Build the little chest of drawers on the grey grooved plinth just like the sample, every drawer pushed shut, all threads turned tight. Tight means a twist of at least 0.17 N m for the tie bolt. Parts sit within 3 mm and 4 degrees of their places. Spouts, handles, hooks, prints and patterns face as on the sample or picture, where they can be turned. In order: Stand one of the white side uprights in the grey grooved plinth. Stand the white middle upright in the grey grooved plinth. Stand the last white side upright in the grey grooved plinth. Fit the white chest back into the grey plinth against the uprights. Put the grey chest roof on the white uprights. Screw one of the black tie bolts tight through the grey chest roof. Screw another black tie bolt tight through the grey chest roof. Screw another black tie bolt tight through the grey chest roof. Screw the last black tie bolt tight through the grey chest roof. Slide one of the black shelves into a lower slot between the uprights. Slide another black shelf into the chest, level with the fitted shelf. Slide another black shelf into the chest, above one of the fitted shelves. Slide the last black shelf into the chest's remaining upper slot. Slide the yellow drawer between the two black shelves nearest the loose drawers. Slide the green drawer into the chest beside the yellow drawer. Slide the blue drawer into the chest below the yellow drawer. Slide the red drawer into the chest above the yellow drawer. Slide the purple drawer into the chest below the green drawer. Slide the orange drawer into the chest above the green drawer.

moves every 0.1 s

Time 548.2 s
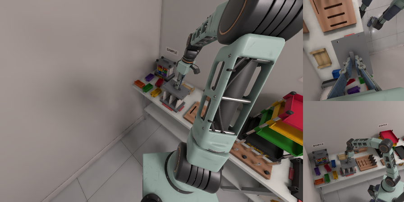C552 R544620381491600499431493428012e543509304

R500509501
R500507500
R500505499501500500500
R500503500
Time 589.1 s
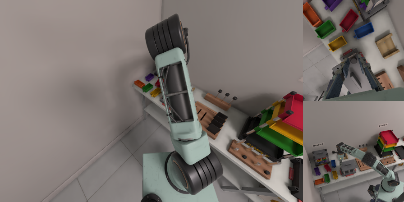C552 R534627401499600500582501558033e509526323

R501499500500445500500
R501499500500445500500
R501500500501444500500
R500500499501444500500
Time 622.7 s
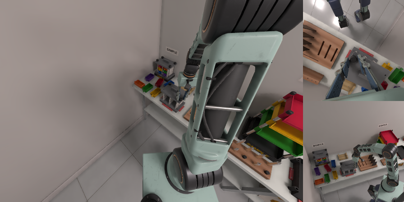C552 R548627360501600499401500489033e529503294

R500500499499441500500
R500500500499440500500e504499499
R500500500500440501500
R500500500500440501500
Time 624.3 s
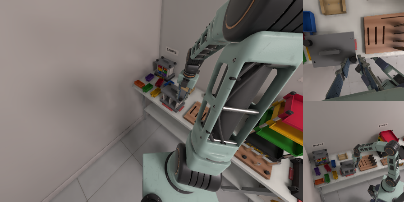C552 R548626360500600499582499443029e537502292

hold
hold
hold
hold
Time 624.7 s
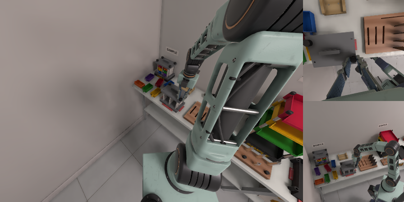C552 R548626360500600499582499443022e537502292

R500500500500503500500
R500500500500517500500
R500500500500533500500
R500501500500546500500
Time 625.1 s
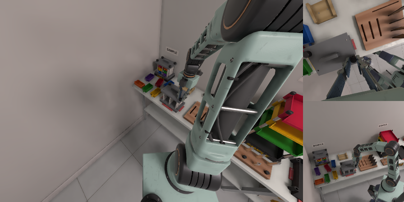C552 R548626360500600499559499420022e536503292

R500501500501554500500
R500501500501558500500
R499501501501559499500
R499501501501558499500e490501502
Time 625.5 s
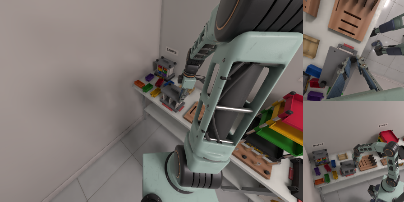C552 R548626360500600499479499402022e534503293

R499501501501558499500
R499501501501558500500
R500501501501559499500
R500501501501560499500
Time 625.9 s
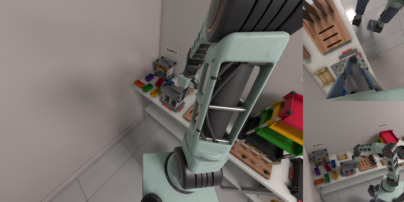C552 R548626360500600498412499452022e531503294

R500501502501560499500
R500501502501559499500
R500501502501559498500
R500501502501559498500e487501501
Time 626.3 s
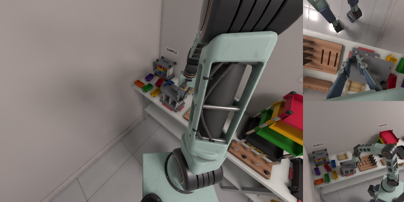C552 R548627360499600498406500535022e528503295

R500501502501560498500
R500501502501559499500
R500501500501561499500
R499501500501561500500
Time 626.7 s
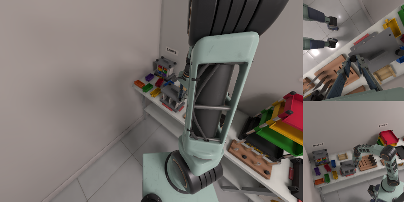C552 R548627360501600499465501594023e523504295

R498501501500556500500
R499501501500537501500
hold
R500501501501504500500
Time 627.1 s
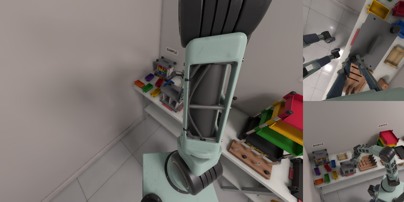C552 R548627360500600499506501600022e520505296

hold
hold
R500501501500502500516
hold
hold
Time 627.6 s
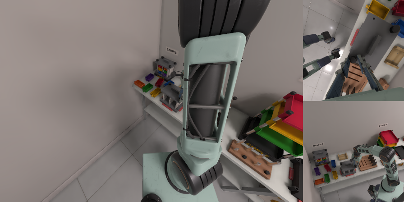C552 R548627360500600499507501600037e520505296

hold
hold
hold
R500500500500500500462
hold
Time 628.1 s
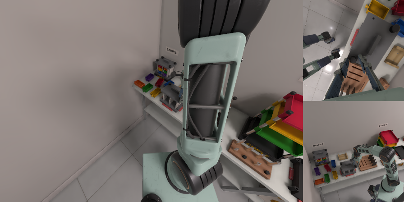C552 R548627360500600499508501600037e520505296

hold
hold
hold
hold
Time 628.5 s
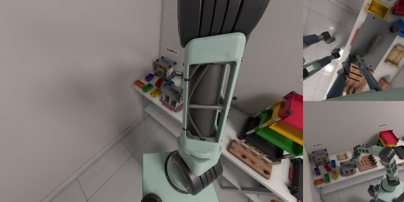C552 R548627360500600498508502600022e520505296

hold
hold
R500500501501508500500
R500500501501521500500
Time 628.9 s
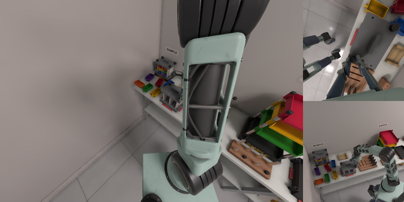C552 R548627360500600499514501599022e520505296

R500500501501536500500e488503502
R500500501500546499500
R499500501500550499500
R499500501501551500500
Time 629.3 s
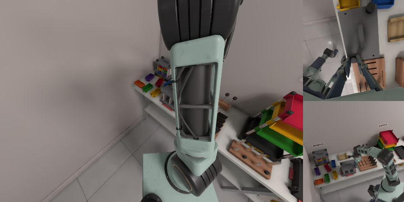C552 R548627360500600499570501571023e514506298

R501500500501552500500
R501500499501551500500
R500500500500540499500
R500500500500521500500
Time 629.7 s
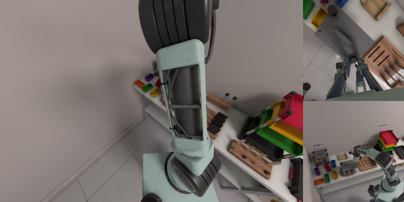C552 R548627361501600499598500518023e509508299

R500500499500507500500
hold
hold
R500500499499501500515
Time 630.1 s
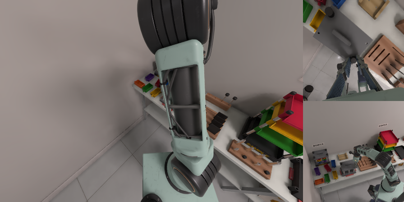C552 R548627360500600500599500515023e508508299

hold
hold
hold
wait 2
R500500500500500500463
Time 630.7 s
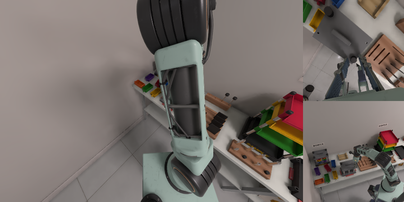C552 R548627360500600499599500515037e508509299

hold
hold
hold
hold
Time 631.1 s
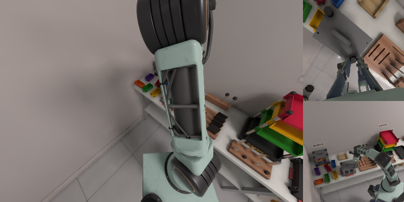C552 R548627360500600499599500515023e508509299

hold
hold
hold
R499500500500507500500
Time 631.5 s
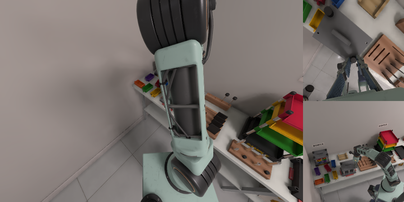C552 R548627360500600499599500514022e508509299

R499500501500519500500
R499500500500532500500
R499500500501541500500
R499500500501537500500
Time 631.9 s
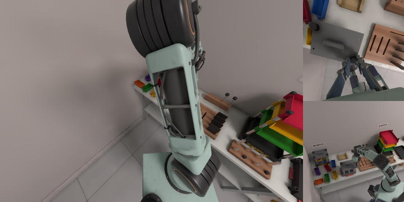C552 R549627361500600500595500469023e503511301

R498500499500521500500
hold
hold
R498500499499501501515
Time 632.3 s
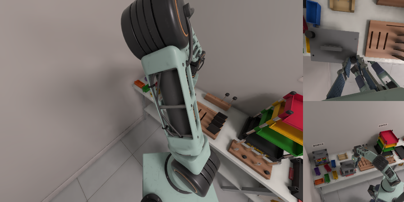C552 R549627361501600500591499460022e501512301

hold
R498500500500501500500
hold
hold
hold
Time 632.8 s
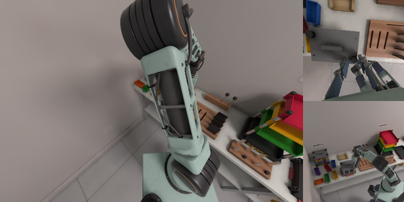C552 R548627361501600499591499459037e501512301

R500500499500485500495
R500500499500468500500
R501500500499456500500
R501500500499450500500
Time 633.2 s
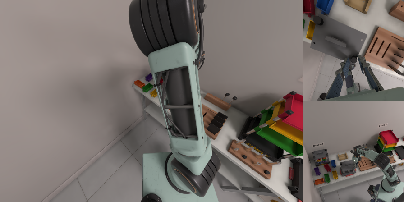C552 R548627360501600499600499498032e506510300

R501500500500447501500
R500500500500446501500
R500500500500447500500
R500500500500447500500
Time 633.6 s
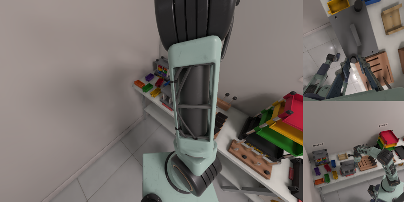C552 R548627360500600499571500570032e514506297

R500499500499447500500
R501500500499446500500
R500500500500446500500
R500500500500446501500
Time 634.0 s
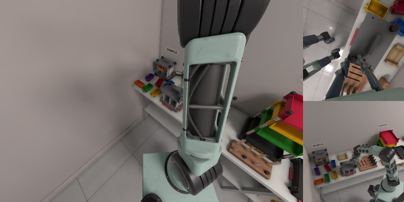C552 R548627360501600499499501600032e520504296

R500499500499447501500
R501500500499447500500
R500500500500446500500
R500500499500446500500
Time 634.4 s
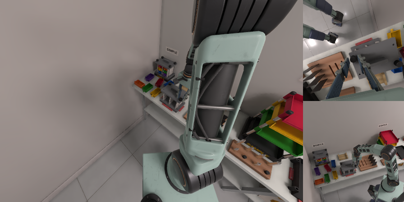C552 R548627360500600499428501569032e525503295

R500500499499446500500
R500500500499450500500
R500500501500468501500
hold
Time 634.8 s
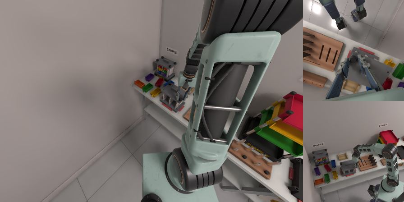C552 R548627360500600499400500509032e528503294

hold
hold
R500500500500500500467
hold
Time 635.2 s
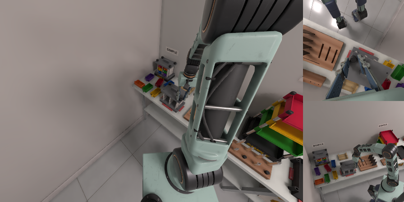C552 R548627360500600499400500508029e529503294

hold
hold
hold
hold
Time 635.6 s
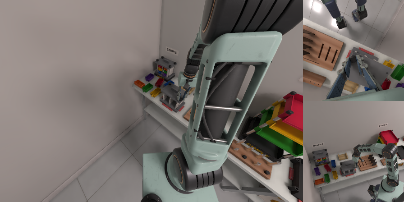C552 R548627360500600499400500508022e529503294

R500500500500508500500
R500500500500521499500
R500500500500536500500e491501503
R500500500500546500500
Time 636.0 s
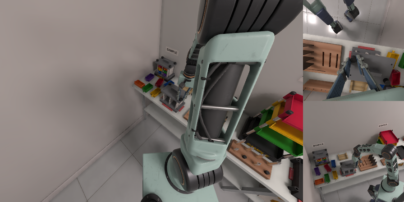C552 R548627360500600499409500541023e527503294

R500500500500549500500
R500500500500550499500
R499501500500551500500
R499501500501552500500
